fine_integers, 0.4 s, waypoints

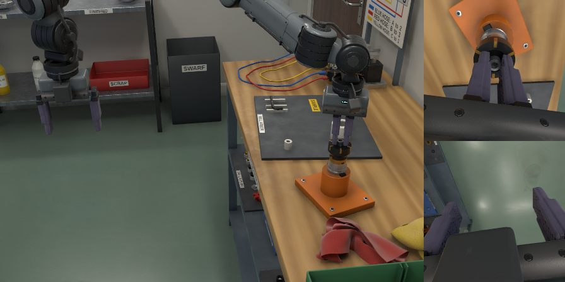R 531 -64 253, 0 0 -100, 0 -100 0, 94. L 539 542 172, 0 0 -100, -35 -93 0, 15. Base. Camera 1476 159 764, -85 7 -52, 10 99 -3
53064,-6411,25257,-31413,2,7,9400,53868,54186,17203,-30896,5667,69,1480,0,0,0

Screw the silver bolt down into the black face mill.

53051,-6429,25255,-31416,2,8,9400,53862,54177,17200,-25693,18054,48,827,-1,4,-1
